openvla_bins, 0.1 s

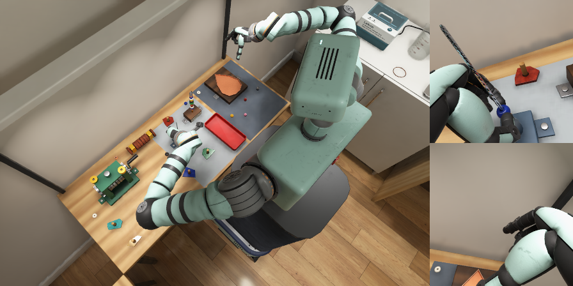R 67 -366 1094, -40 53 75, -43 -83 35, 60, tips 13 -11 103, 13 88 104, 5 36 62. L -154 -39 1205, 12 7 99, 92 38 -13, 5, tips 15 -25 91, 15 -50 92, 5 -37 59. Base. Camera 1970, 3 -41 -91

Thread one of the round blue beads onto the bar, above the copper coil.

128 128 128 128 128 128 190 128 128 128 128 128 128 128 128 128 128 128 128 128 128 128 26 128 128 128 128 128 128 128 128 128 128 128 128
